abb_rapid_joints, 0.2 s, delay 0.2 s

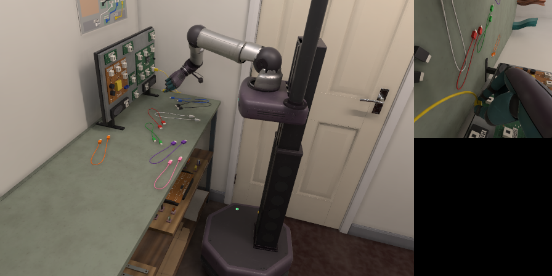R joints 25 84 -46 66 -73 -94 -25, 574 -315 956, 77 -1 -63, -4 100 -7, 0, tips 15 37 125, 16 55 126, 7 45 63, -10 43 56, -22 42 51. Torso joints 865. Base. Camera 144 1252 1667, 9 -84 -53, -99 -15 7
MoveAbsJ [24.7,84.5,-46.4,66.4,-73.0,-93.6,-25.3], vmax, fine, tool0;
g_MoveTo 0.0;
Set_thumb [14.7,36.6,124.6];
Set_index [16.1,55.0,126.4];
Set_middle [6.7,44.7,63.3];
Set_ring [-10.1,42.7,56.1];
Set_little [-21.8,41.6,50.8];
Set_torso [864.7];
Set_base [0.0,0.0,0.0];

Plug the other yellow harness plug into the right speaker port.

MoveAbsJ [31.3,90.4,-38.9,49.9,-65.5,-87.3,-7.7], vmax, fine, tool0;
Set_thumb [18.6,64.8,112.5];
Set_index [22.0,25.2,112.1];
Set_middle [6.7,44.5,63.7];
Set_ring [-10.6,42.2,56.7];
Set_little [-21.4,41.6,50.7];
